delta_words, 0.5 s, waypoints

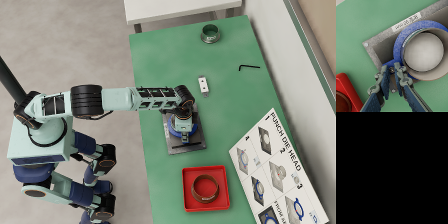R -40 1382 745, -1 100 0, 6 0 100, 12. Base. Camera 1446, -7 85 53, 100 8 0

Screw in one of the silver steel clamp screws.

R right 0 cw 25 close 12
